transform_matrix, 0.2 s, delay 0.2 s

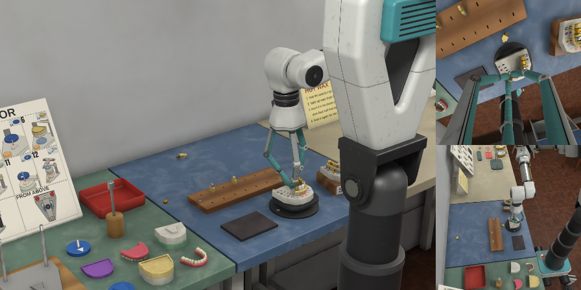R 379 -123 80, -5 -4 -100, -78 -62 7, 6, tips 0 -2 198, 11 6 199, -12 7 198. Base. Camera -753 878 869, 74 -52 -42, -58 -82 -1
matrix: 0.622 -0.781 -0.053 0.379 -0.783 -0.621 -0.040 -0.123 -0.002 0.066 -0.998 0.080; gripper: 0.006; thumb: 0.000 -0.002 0.198; index: 0.011 0.006 0.199; middle: -0.012 0.007 0.198
base: 0.000 0.000 0.000

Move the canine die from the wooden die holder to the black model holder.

matrix: 0.622 -0.781 -0.062 0.377 -0.783 -0.621 -0.039 -0.125 -0.008 0.072 -0.997 0.067; gripper: 0.000; thumb: 0.000 0.002 0.196; index: 0.001 0.003 0.196; middle: -0.002 0.003 0.195
